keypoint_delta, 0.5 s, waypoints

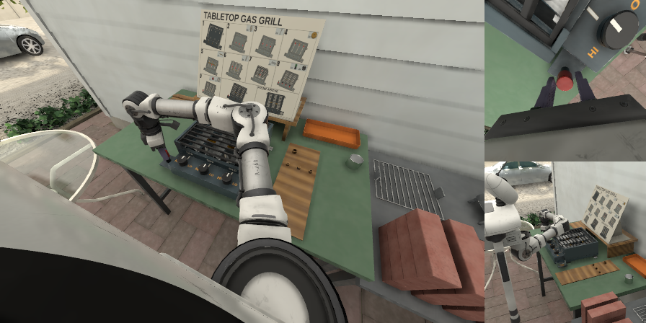R -323 495 459, 0 100 0, 42 0 -91, 39. Base. Head 24 50. Camera 1425, 0 77 64, 100 0 0

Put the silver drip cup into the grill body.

R514448500 B500500500
